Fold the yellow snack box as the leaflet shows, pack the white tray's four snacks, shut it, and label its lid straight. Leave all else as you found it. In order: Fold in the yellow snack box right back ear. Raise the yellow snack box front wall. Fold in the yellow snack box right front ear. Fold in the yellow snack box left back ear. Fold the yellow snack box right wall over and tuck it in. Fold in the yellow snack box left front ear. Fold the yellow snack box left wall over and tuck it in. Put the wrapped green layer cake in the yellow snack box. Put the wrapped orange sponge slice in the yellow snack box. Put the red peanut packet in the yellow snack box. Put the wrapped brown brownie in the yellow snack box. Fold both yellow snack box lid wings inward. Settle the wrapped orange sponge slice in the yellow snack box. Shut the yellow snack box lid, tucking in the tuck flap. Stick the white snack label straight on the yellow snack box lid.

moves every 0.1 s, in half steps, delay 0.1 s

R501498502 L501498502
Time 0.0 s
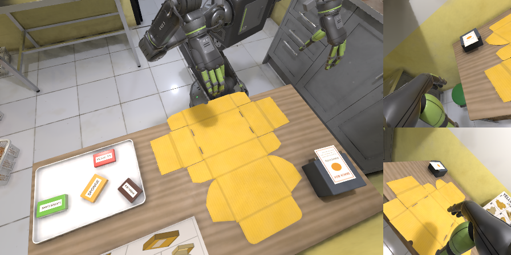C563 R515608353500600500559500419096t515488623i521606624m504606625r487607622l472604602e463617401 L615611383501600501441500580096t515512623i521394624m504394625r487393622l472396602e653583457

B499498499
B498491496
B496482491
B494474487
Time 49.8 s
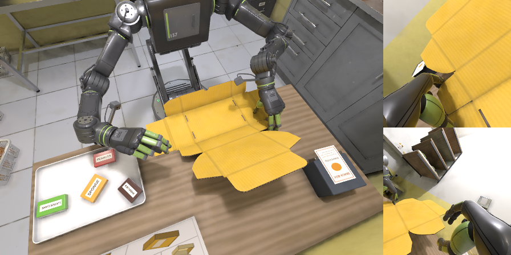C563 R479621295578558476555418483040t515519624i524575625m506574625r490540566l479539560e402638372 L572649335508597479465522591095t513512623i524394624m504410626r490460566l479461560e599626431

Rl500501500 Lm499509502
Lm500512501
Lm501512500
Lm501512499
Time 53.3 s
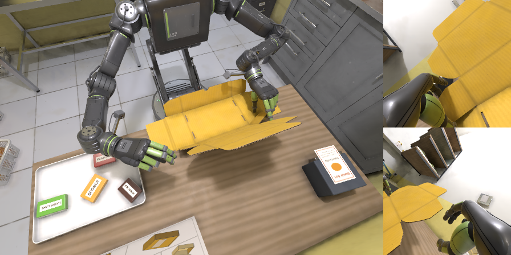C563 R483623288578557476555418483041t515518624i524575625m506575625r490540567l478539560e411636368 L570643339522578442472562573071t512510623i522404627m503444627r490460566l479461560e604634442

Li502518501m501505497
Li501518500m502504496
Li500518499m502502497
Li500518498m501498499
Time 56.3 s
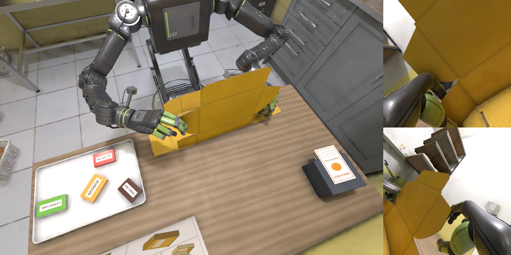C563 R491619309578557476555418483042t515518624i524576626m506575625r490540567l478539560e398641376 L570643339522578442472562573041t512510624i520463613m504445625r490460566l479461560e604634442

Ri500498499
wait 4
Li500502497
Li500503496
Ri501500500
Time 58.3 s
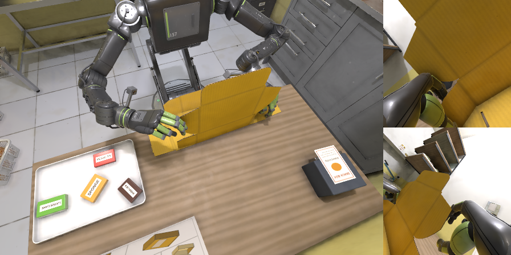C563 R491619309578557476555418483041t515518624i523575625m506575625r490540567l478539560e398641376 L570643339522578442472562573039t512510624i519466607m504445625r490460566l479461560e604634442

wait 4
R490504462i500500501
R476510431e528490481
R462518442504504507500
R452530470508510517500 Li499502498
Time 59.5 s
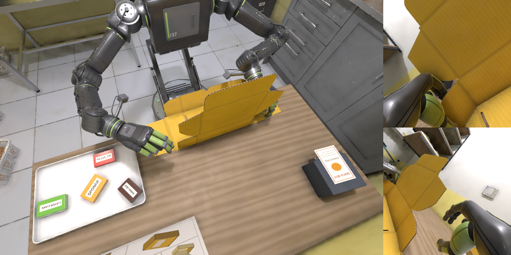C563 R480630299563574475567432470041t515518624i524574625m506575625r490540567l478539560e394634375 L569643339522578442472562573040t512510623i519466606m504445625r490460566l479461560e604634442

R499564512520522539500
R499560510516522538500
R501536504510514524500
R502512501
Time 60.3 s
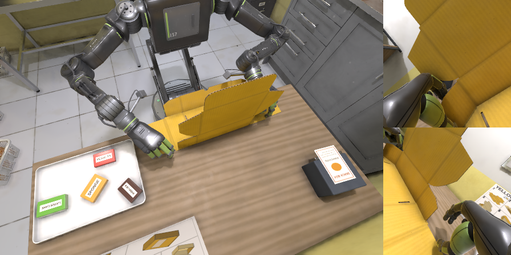C563 R477646303531593479577462448041t515518624i524575625m506575625r490540567l478539560e390626375 L570643339522578442472562573040t512510623i518466606m504445625r490460566l479461560e604634442

R544500542501500502500
R520498554503502505500
R506498560504504507500e476482512
R507498564506506508500e481482509
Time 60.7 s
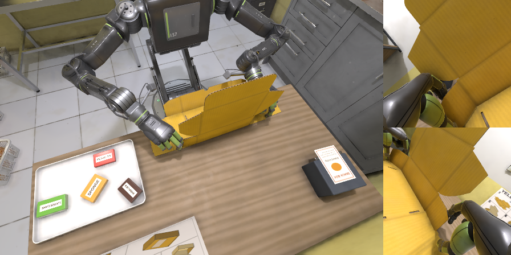C563 R485646313529593480577464447042t515518624i523575625m506575625r490540567l478539560e390625375 L570643339522578442472562573040t512510623i518466605m504445625r490460566l479461560e604634442

R519494564508510508500
R534492557510516509500
R545492548506524508500i501499500
R554496538505530505500
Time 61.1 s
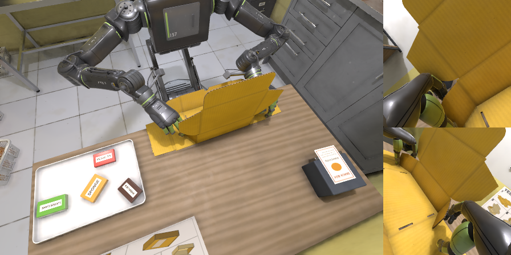C563 R489644327521596482573472437042t515518624i523576625m506575625r490540567l478539560e392624373 L570643339522578442472562573039t512510623i518466605m504445625r490460566l479461560e604634442

R561498528503532503500
R565500519500532500500
R569502505496532499500
R569502492494530498500
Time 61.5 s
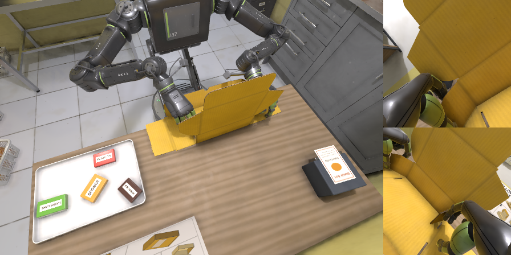C563 R501644333516596478556473421041t515518624i524574625m506575625r490540567l478539560e409626366 L570643339522578442472562573040t512510623i518466605m504445625r490460566l479461560e604634442

R559502483495524496500
R538500482497516497500
R496476499505512504500
R455448520512510508500
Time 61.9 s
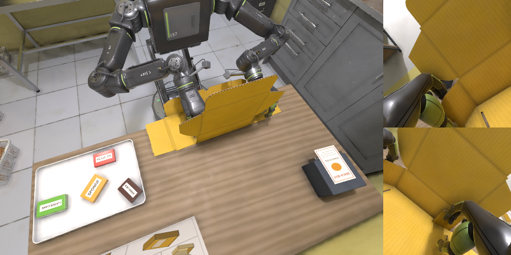C563 R511644330514595473542469415041t515518624i524575625m506574625r490540567l478539560e420627363 L570643339522578442472562573040t512510623i518465606m504445625r490460566l479461560e604634442

R440438529513512506500m501502500e478452498
R439448531509518505500m500501500
R431472539499520502500
R417498549490518499500
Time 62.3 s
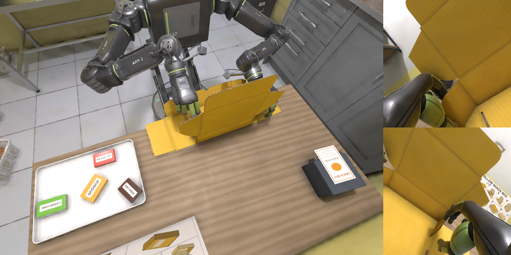C563 R499632336508597479534477409042t515518624i524575625m506576625r490540567l478539560e416619362 L570643339522578442472562573040t512510623i518465606m504445625r490460566l479461560e604634442

R412512554485516496500
R417516549485516496500
R437530530492516500500
R463546506501516502500
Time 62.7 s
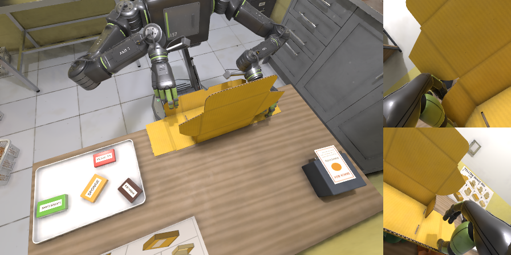C563 R481632348508594467521466408042t515518624i524575625m506576625r490540567l478539560e402621367 L570643339522578442472562573040t512510623i518465606m504445625r490460566l479461560e604634442

R489554480508516502500
R506550462510512503500
R522520450508506502500e517500492
R532488445
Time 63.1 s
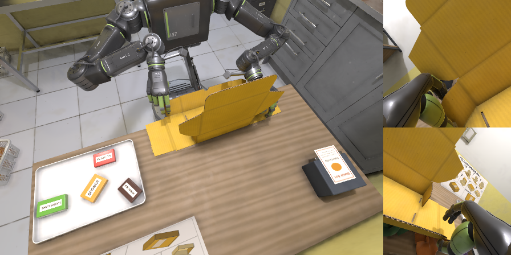C563 R477642345504595469511469405042t515518624i524575625m506576625r490540567l478539560e400625369 L570643339522578442472562573040t512510623i518465606m504445625r490460566l479461560e604634442

R545472450502500501500
R555474459504500501500
R565478477508496500500t501502500
R569484492514492502500
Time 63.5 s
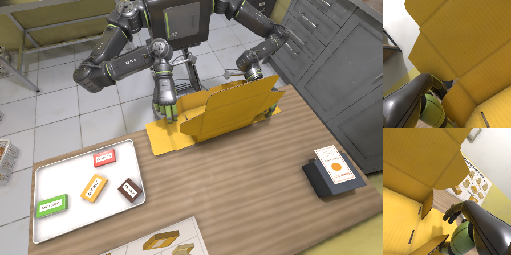C563 R485639335503596472510472404043t514517624i524575625m506576625r490540567l478539560e409623365 L570643339522578442472562573040t512510623i518465606m504445625r490460566l479461560e604634442

R568494509516484502500t501502501
R567502521514478502500t502502501
R559510533513474504500e537496494
R551516541515474504500
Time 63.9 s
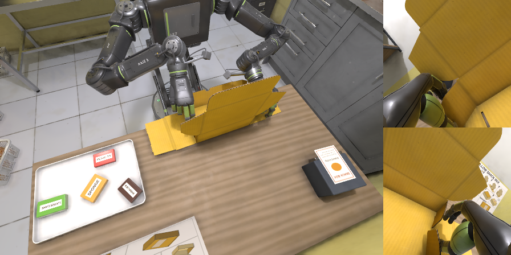C563 R499637337504599483521483404041t514519625i524575625m506576625r490540567l478539560e421621362 L570643339522579442472562573040t513510623i518465606m504445625r490460566l479461560e604634442

R534520541515482504500
R519520535513490504500t501499500
R509512519
Rt501498500
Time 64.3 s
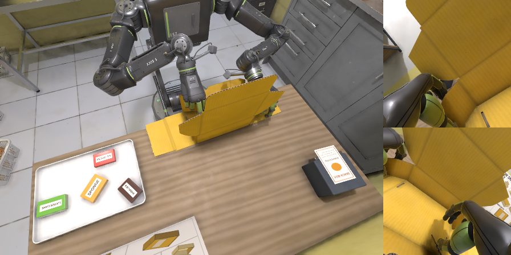C563 R507641347502600495535494407040t515520625i524575625m506576625r490540567l478539560e427622361 L570643339522578442472562573040t512510623i518466606m504445625r490460566l479461560e604634442

hold
hold
Rt501498499
R495484482502500501500t501486499i499512500m500511500
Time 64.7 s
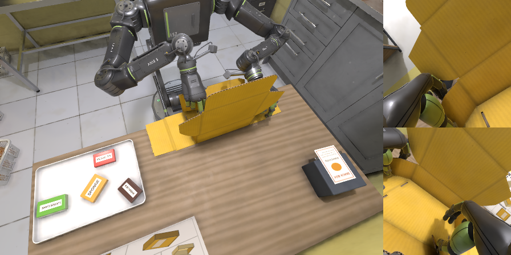C563 R508641348502600495535494407041t515519625i524575625m506576625r490540567l478539560e427622361 L570643339522578442472562573040t512510623i518466606m504445625r490460566l479461560e604634442

R482454453506502502500t501473498i499521500m500520500
R466434436498506499500t500471498
R453432437483512495500t500483499i500510500
R439458452471518492500t499500501
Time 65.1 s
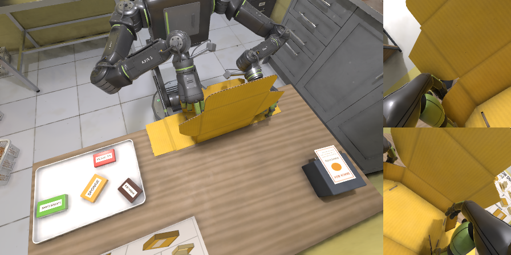C563 R502630338502600493532493406087t516492623i523594625m506594625r490540567l478539560e422616361 L570643339522578442472562573040t512510623i518466605m504445625r490460566l479461560e604634442

R423496472465526492500t499507501
R412528490464532494500e417522522
R409542499464532494500e419526529
R410552502466532497500t500501500e424532533
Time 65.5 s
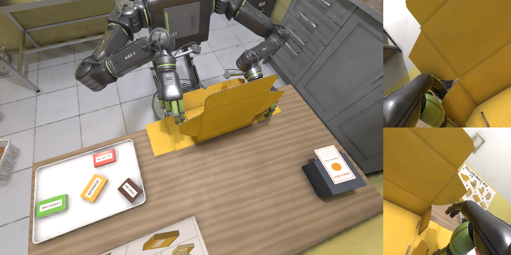C563 R487629333504595470515470406084t515497624i524596626m506595625r490540567l478539560e410619364 L570643339522578442472562573040t512510623i518466605m504445625r490460566l479461560e604634442

R414556503466532501500e439534533
R421560500468530501500e449534533
R434564498470524502500e458534532
R456566494479516502500e472530525
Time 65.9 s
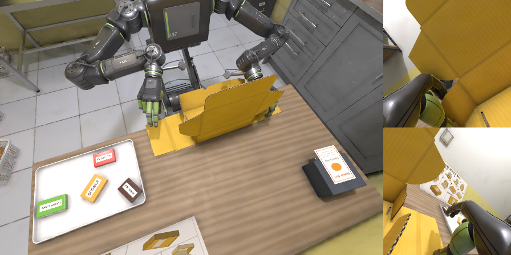C563 R467640333496584446493446416083t515498624i524596626m506595625r490540567l478539560e395626372 L570643339522578442472562573040t512510623i518466606m504445625r490460566l479461560e604634442

R485560487491508502500
R505546476
R516524465
R517492468
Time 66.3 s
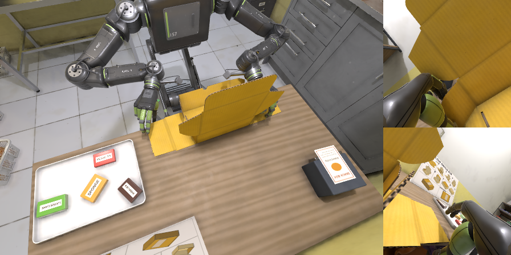C563 R461652331491578439487438423083t515498624i524596626m506595625r490540567l478539560e392631375 L570643339522578442472562573040t512510623i518466605m504445625r490460566l479461560e604634442

R516456480
R517434490
R519430497e518472480
R527432501500496500500t502502501e522468479
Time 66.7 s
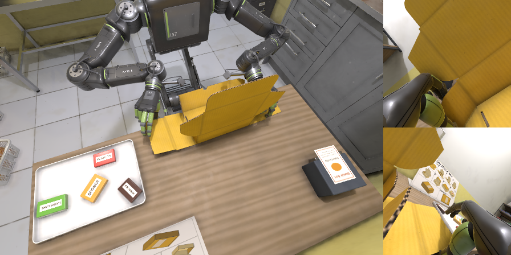C563 R464645326491579439488438422084t513496624i524596626m506595625r490540567l478539560e395629373 L570643339522578442472562573040t513510624i518466606m504445625r490460566l479461560e604634442

R534434505500490500500t503502501e524470482
R541442510500486500500
R547448511500484500500t503503501
R553454513502482501500
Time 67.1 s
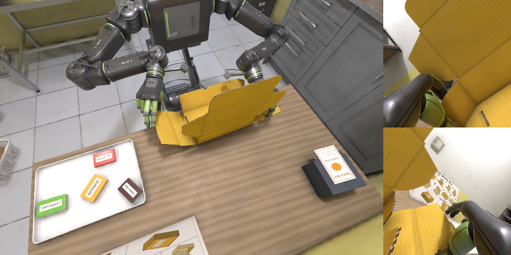C563 R472630328496578438494438422084t514496624i524596626m506595625r490540567l478539560e402622368 L570643339522578442472562573040t513510624i519465606m504445625r490460566l479461560e604634442

R558460516502482501500t502503501
R562468515506484500500t502503501
R565482512515484500500t502503501e547480482
R552490508515488500500e535482487
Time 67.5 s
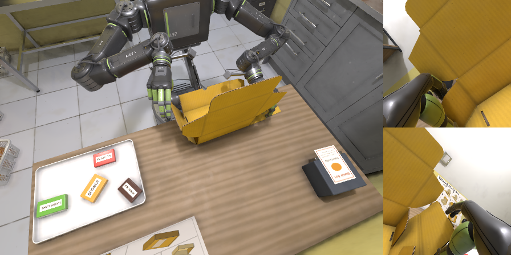C563 R483622332503580440504440420084t515497625i524596626m506595625r490540567l478539560e409620365 L570643339522578442472562573040t513510624i519465606m504445625r490460566l479461560e604634442

R526496503508494500500t502504500e516492494
Re502500499
hold
Rt501501500
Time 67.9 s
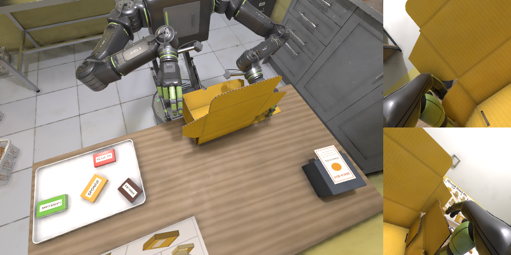C563 R489621334506584446509445417081t516500625i524596626m506595625r490540567l478539560e413617363 L570643339522578442471562573040t514510624i519465606m504445625r490460566l479461560e604633442

R505508489512494501500t501500500
R513520475532482505500t501499500
R509534484541478503500t501499500
R496544515538480496500
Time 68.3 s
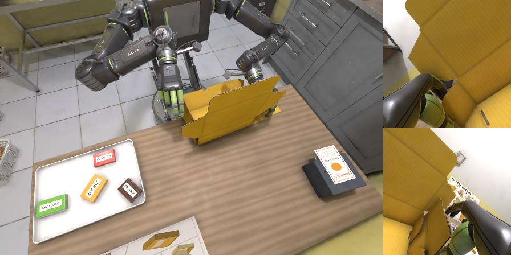C563 R491624332508591459517459411082t515498624i524596626m506595625r490540567l478539560e411618364 L570643339522578442472562573039t514509624i519465606m504445625r490460566l479461560e604633442

R484550543532482488500
R478552554529482485500
R481550553530490483500t499499500
R489542545529500477500
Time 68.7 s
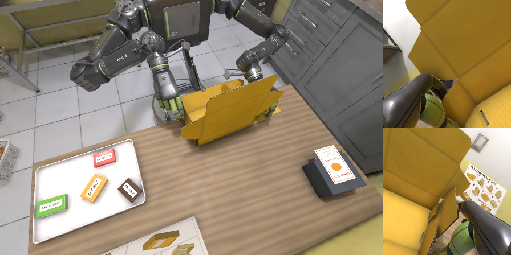C563 R487635342520597484527479406082t516499625i523596626m506595625r490540567l478539560e399625370 L570643339522578442472562573039t513509624i519465606m504445625r490460566l479461560e604633442

R498534531530512469500
R506526516529524464500i501499500
R514516502522528465500
R520508489513526468500e496520507
